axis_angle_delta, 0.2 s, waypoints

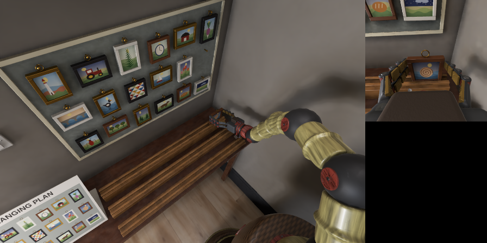R 728 -376 136, 96 -1 -26, -1 -100 0, 103. Base. Camera 257 293 1037, 49 -39 -78, -62 -79 1

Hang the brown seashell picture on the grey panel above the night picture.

position: -0.1 0.0 0.0; rotation: -0.96 0.22 -0.19 0.2; gripper: 8.8
base: 0.0 -0.1 0.0
